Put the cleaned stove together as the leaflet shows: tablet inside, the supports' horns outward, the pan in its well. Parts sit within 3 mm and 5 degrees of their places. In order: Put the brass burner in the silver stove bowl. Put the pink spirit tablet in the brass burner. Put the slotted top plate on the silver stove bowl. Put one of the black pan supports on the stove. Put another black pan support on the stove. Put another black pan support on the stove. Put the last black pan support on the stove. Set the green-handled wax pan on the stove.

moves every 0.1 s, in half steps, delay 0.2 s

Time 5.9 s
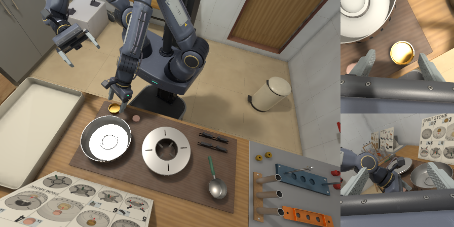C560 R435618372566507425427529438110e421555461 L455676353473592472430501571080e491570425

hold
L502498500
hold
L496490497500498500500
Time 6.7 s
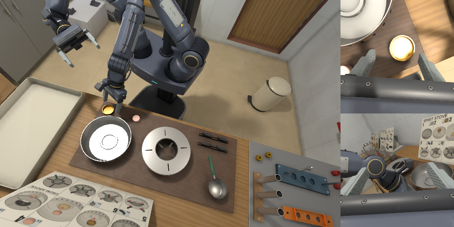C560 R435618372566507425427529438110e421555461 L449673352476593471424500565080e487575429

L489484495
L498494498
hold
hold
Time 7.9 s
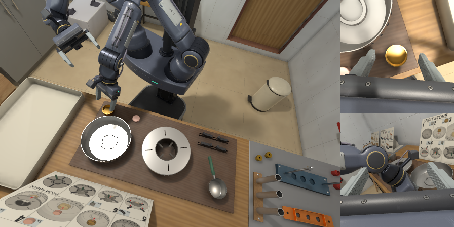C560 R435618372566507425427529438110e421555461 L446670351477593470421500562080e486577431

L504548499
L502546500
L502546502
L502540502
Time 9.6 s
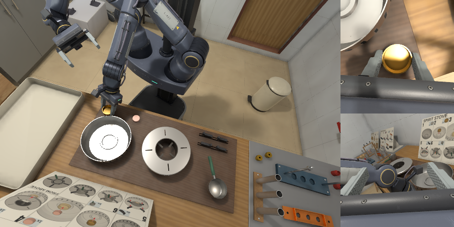C560 R435618372566507425427529438110e421555461 L446684351477593470421500562053e481582426

hold
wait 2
L502472502
L502444500
L503422496e528470516
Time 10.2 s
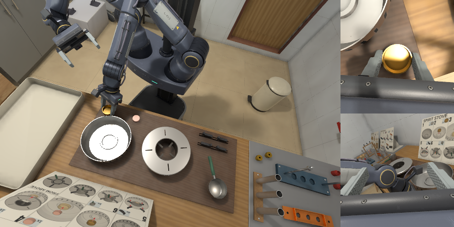C560 R435618372566507425427529438110e421555461 L446681351477593470421500562053e482581427

L504416485502502500500
L510436456502508500500
L514458427500516500500
L518476409498520502500
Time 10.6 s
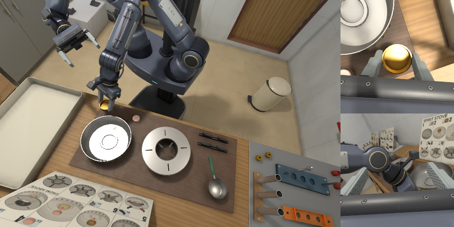C560 R435618372566507425427529438110e421555461 L447667347476593471423500564053e487575427

L518482409498522502500
L517504417498520500500
L517528429500518500500
L514550427500520500500
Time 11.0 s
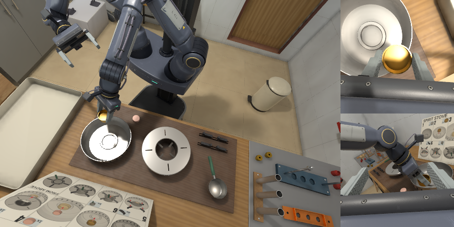C560 R435618372566507425427529438110e421555461 L450665329472593474433500574053e487571408

L516558423500522502500
L514556438500518502500e483538420
L511544460500510502500e463554469
L506524483498506500500e464546499
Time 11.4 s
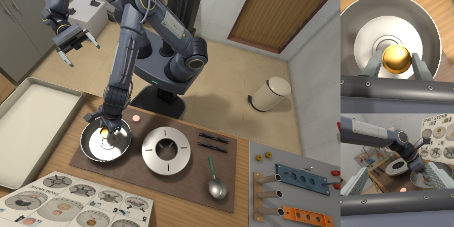C560 R435618371566507425427529438110e422555461 L453676314469593479444500583053e485575389

hold
hold
hold
L502506502
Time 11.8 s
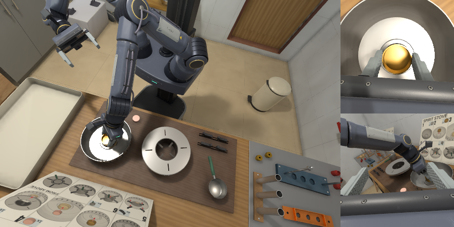C560 R435618372566507425427529438110e422555461 L454679312468592479446500584053e481581389

L500514502500498500500e488518502
L502518502e482526504
L500514500e484524504
L502508500e490514501
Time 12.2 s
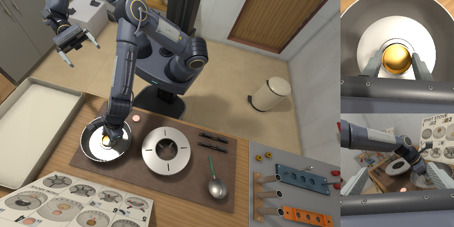C560 R435618372566507425427529438110e422555461 L453682312469593479445500584053e479584389

hold
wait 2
L502500502500500500514
hold
hold
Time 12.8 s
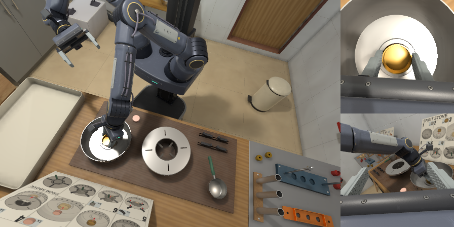C560 R435618372566507425427529438110e421555461 L453683312469593479445500584053e478585390

hold
hold
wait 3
R513512494507500507460 L510474501
R524526487514500514460 L524448499500502500517
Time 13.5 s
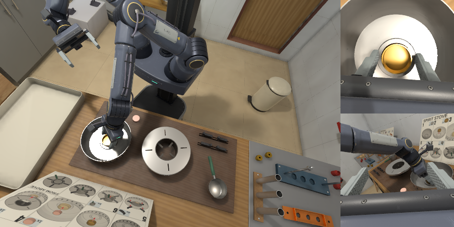C560 R435618372566507425427529438110e421555461 L453683312469593479445500584067e478585390

R538540479519500522460 L550430499500502502500
R543550474524502525460 L578428498500502502500
R547556472526502529463 L596434497498502502500
R549558471528504530500 L605440498498502502500
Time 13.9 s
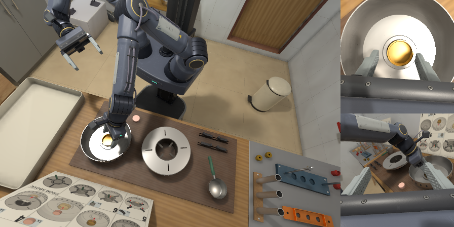C560 R440624368565521427424527441086e423554461 L460673312468592479446500584076e484576391

R548560469528506530500 L609444497498504502500
R550562469528508529500 L609444497
R550564469526510529500 L609446497500502502500
R552564469528512527500 L607446498500502502500
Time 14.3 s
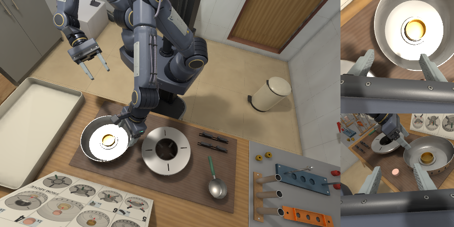C560 R450637362556547432417521448056e425553456 L481661312466591478448500585084e496564390

R552564467528514527500 L607446498
R552566465526516525500 L602448496500502500500
R550562467523516523500 L582458497498504500500
R548560469523518519500 L562468498
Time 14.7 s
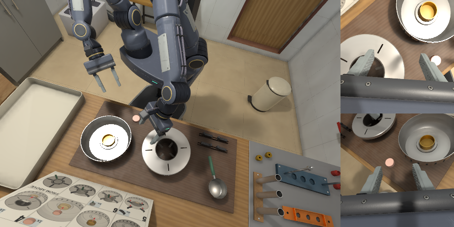C560 R461650355539569439410514458056e429553442 L503650311464591479449500586084e508556389

R548558469522520517500 L538480501
R551560471522522517500 L518490502
R552560469522522517500
R556562466522526515500
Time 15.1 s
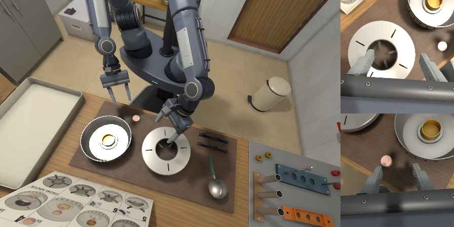C560 R470663349522582448404508472056e454553424 L514644311464591479450500587084e514554389

R550558469518526512500
R538550479511520509500
R521536489507512505500
R508518497502506502500
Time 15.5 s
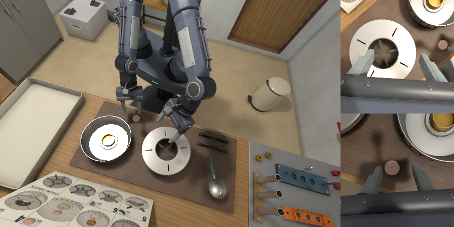C560 R481676342505591458401501490056e489563415 L514644311464591479450500587084e514554389

R502504502 L498498502
hold
hold
hold
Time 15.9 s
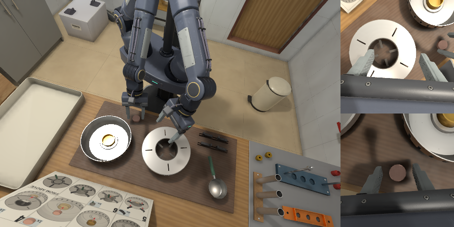C560 R483679341502591459400500494056e493565413 L514644311464591479450500587084e514554389

hold
R501498504 L497498504
hold
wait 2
R498506502 L500498502
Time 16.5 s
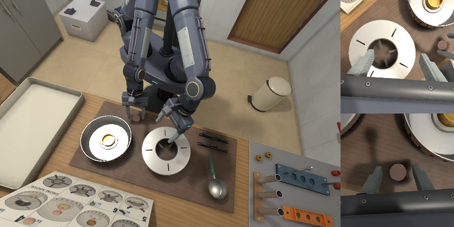C560 R483679341502591459400500493056e493565413 L514644311464591479450500587084e513554389

R499514504
R499518504
R500516502
R500510502
hold
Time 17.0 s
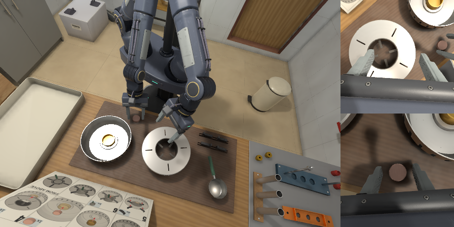C560 R483682341502591459400500493056e492566411 L514644311464591479450500587084e514554389

hold
R500498502500500498460
R500498502500500498460
R500500502500500500460
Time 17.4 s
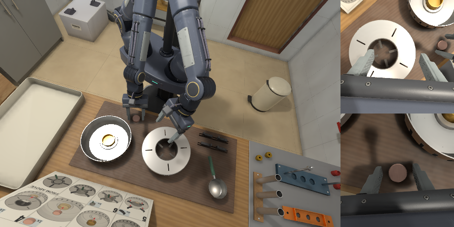C560 R483683341502591459400500493056e491566410 L514644311464591479450500587084e514554389

hold
R500498502500500500460
R498498502500500500467
hold
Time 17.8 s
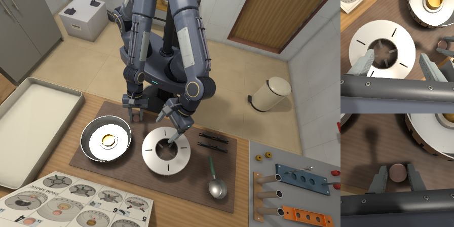C560 R483683341503591460400500493032e491566410 L514644311464591479450500587084e514554389

hold
hold
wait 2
R496476497
R489452491500498500500
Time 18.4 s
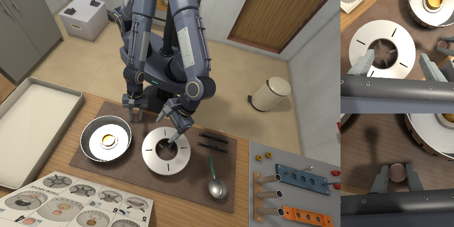C560 R483683341503591460400500493032e491566410 L514644311464591479450500587084e514554389

R481426482
R474416475500496500500
R467414468500496500500
R460420461500496500500
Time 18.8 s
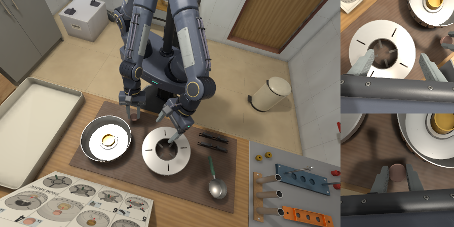C560 R479671338503592460400500492032e493563416 L514644311464591479450500587084e514554389

R451452450500496500500
R439484438500494500500
R435518434
R439540438498496500500
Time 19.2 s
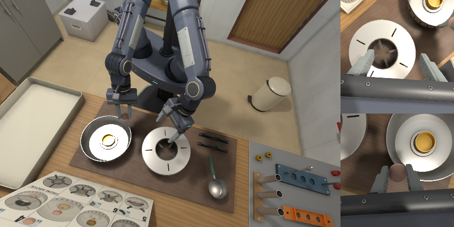C560 R470660327505592460401500488032e488563413 L514644311464591479450500587084e514554389

R444552443498496500500
R449556448498496500500
R463550463
R477540477498498500500
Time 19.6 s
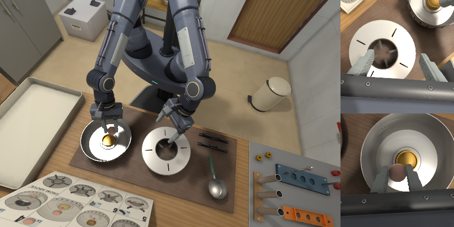C560 R458670314506592461401500485032e478573399 L514644311464591479450500587084e514554389

R491520491
hold
hold
R500498502
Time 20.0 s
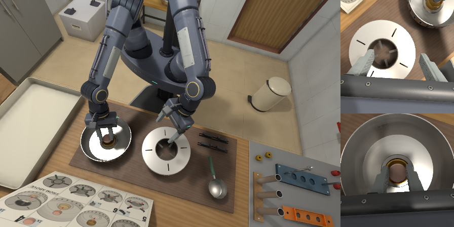C560 R455676311506591460401500484032e475577394 L514644311464591479450500587084e514554390

R500500502
R502508502
R503514504
R503520504
R500518502
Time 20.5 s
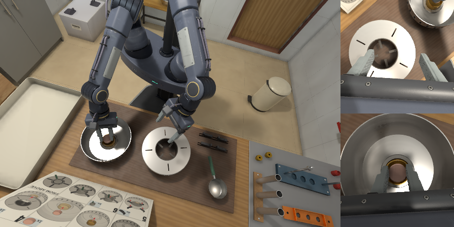C560 R455677311506591460401500484032e475577394 L514644311464591479450500587084e514554389

R500512502
hold
hold
hold
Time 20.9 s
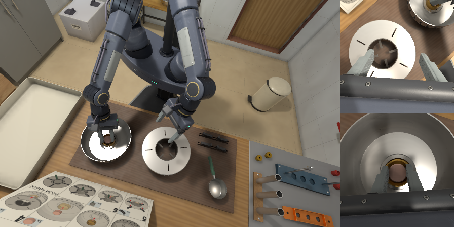C560 R455680311506591460401500485032e475579393 L514644311464591479450500587084e514554389

R500498502500500500513
hold
hold
hold
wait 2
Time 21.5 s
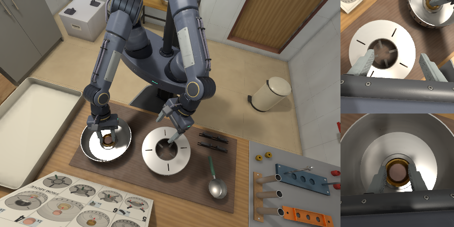C560 R455680311506592460401500485045e475579393 L514644311464591479450500587084e514554389

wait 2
R510476499500496498500 L515502504500490502460
R525454493498494498539 L531508508498480502460
R550430481496490501500 L550512509499468504460
R571428474498486500500 L560514510497462504500
R592440465498482500500 L566516511497458504500
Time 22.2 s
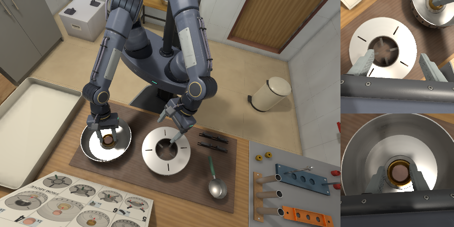C560 R459674310508591460402501482046e477576395 L518645312465590475442500582084e514553390

R602466462496482499500 L566518511496460503465e496502503
R606490462496482499500 L564518512496460501500e504500501
R610504459496482499500 L566518511496458501500e529488504
R608510461496484499500 L564516512494460503500e553478507
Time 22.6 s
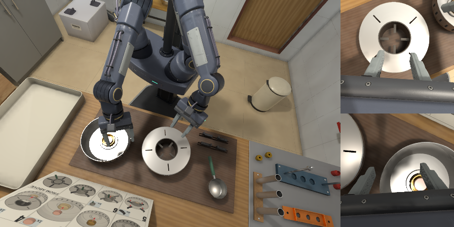C560 R478664303513590459405500470084e485578396 L531649314471589464422499562044e516553391

R600512464498486498500 L566516511494460503500e566476507
R573516474498488498500 L566516513496460501500e568478509
R544520484498492498500 L566516513496458501500e572482508
R517512494 L566516513496458501500e567486505
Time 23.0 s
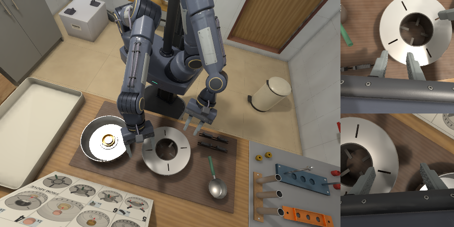C560 R499667295518590459409500460084e492588392 L544653316481587454407499537034e528548393

L566516511494458501500e552492497
R500496502 L568516509494460499500e545496492
L568516509496460499500e550498493
L564514512498460498500e550498493
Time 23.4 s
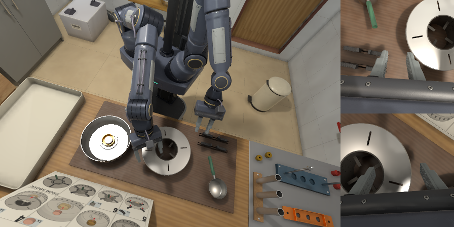C560 R503669293519589459409500458084e492589391 L558657318495585447400499508034e541546393

L562512510498458500500e550500493
L560510508498458498500e560502494
L557510506498460498500e581506499
L558510508500460500500e589510500
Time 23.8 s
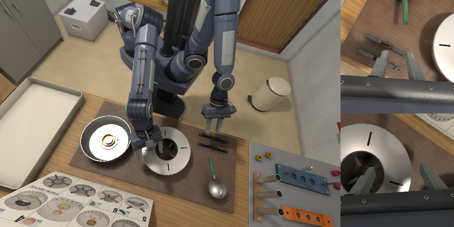C560 R503669293520589459409500458084e492589391 L572660319511584447402499479034e552546392

L560512510500458500500e586514496
L558512508500458500500
L555510507500458498500
L557508506500458498500
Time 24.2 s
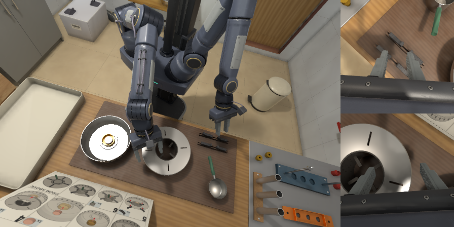C560 R503669293520589459409500458084e492589391 L584663321526584452412499452034e568548392

L555508507500460500500
L545508506500468500500
L535506505500476500500
L519500504500486498500
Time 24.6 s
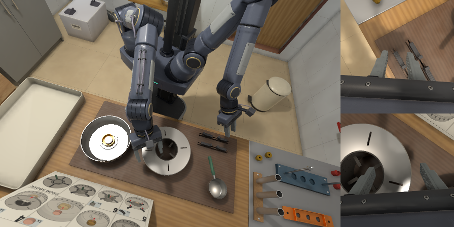C560 R503669293520589459409500458084e492589391 L595665322538584462430499429034e579552389

hold
hold
hold
R501512504
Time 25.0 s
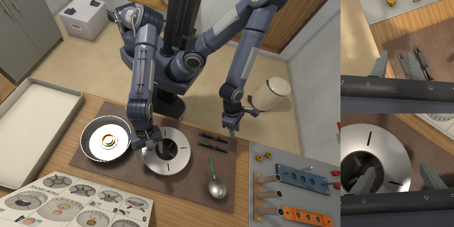C560 R503669293520589459409500458084e492589391 L599666322542584465436500423034e581553389

R501526504
R500534502
R500528502
R501518504
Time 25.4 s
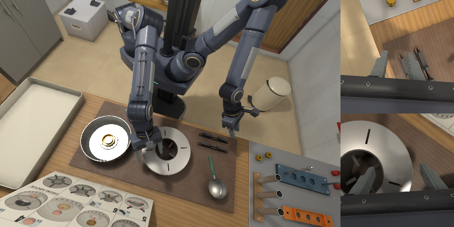C560 R503673293520589459409500458084e492591390 L599666322542584465436500423034e581553389

hold
hold
R498498502498500500460
R498498502498500500460
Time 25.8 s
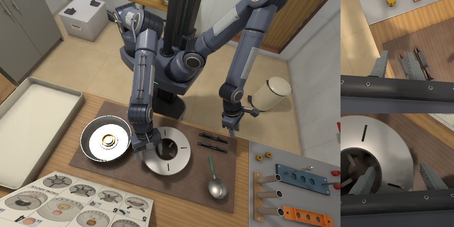C560 R503676293520589459409500458084e493592390 L599666322542584465436500423034e581553389

R500496502500500500460
R500496502
R498498502500500500460
R498500502500500500490
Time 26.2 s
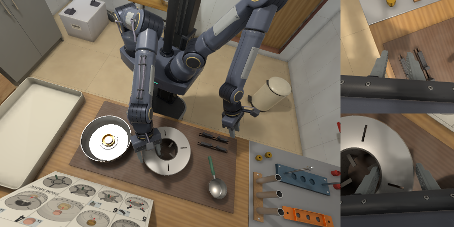C560 R503676293519589459409500458062e493592390 L599666322542584465436500423034e581553389

R498500502500500500490
R498500502500500500490
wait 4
R491482505
R477464509500502500500
R455442514498506498500
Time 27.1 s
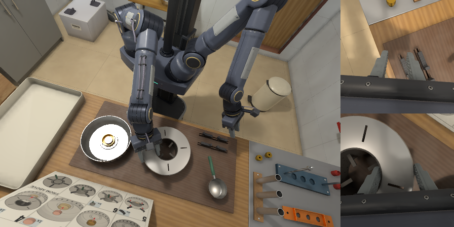C560 R502676294519589459409500458062e492592390 L599666322542584465436500423034e581553388

R434432521500510498500
R418428523500514498500
R414430524500514498500
R417434525502512498500
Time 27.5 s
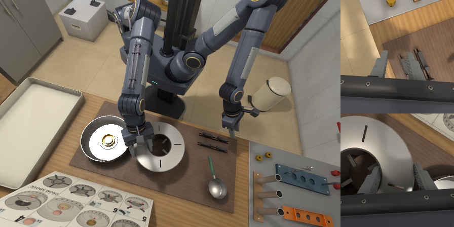C560 R490664296516589457407499463062e488582394 L599666322542584465436500423034e581553389

R413432526502512498500
R411442526500514498500
R405454527500514498500
R399476530500514498500
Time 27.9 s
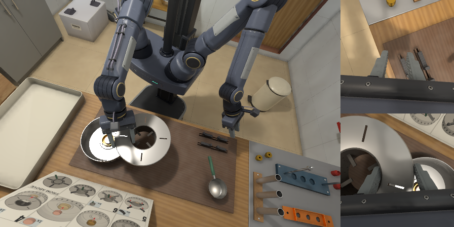C560 R472651301512589456404499472062e481573399 L599666322542584465436500423034e581553389

R399498530499514496500
R407526529500514498500
R411546526499514496500
R422562523501512496500
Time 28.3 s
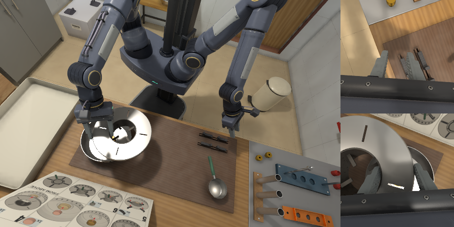C560 R452651306508589455402499481062e472569401 L599666322542584465436500423034e581553389

R428566522500512498500
R448558517500508498500e473522479
R470544514500504498500e481518482
R485522508e487512490
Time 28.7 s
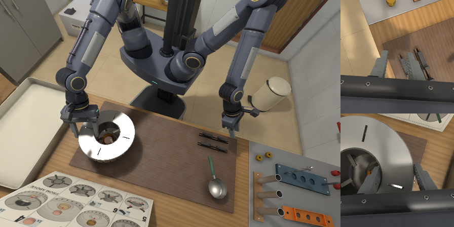C560 R437664309504589455401499489062e465572397 L599666322542584465436500423034e581553389

Re492504497
R501498504
R501496504499502496500
hold
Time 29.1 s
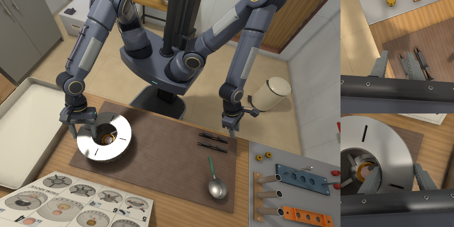C560 R435668310504589455401499490062e464574396 L599666322542584465436500423034e581553389

hold
R502504502
R504514501
R502520502
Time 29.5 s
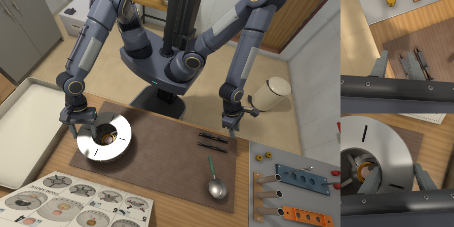C560 R436669310504589455400500491062e464574396 L599666322542584465436500423034e581553389

R500516502
R501512504
R503510504
R501506504
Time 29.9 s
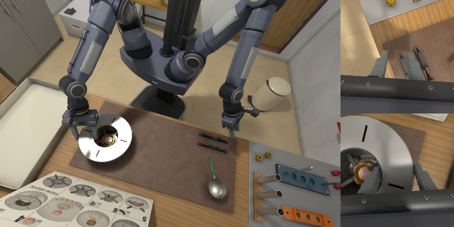C560 R436673310504589455400500491062e463576394 L599666322542584465436500423034e581553389

hold
R500496502500498498500
hold
R500498502500500500513
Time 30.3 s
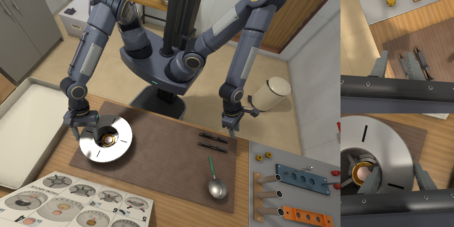C560 R436674310504589455400500490062e463576394 L599666322542584465436500423034e581553389

hold
hold
hold
hold
R499500504
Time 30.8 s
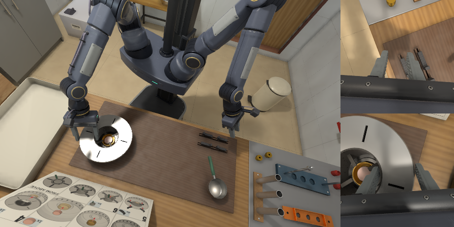C560 R436674310504589455400500490075e463577393 L599666322542584465436500423034e581553389

hold
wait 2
R499470504 L496504503501492504500
R493442511 L492508501503484506500
R482418529500500500500 L488512500505476509500e548526481
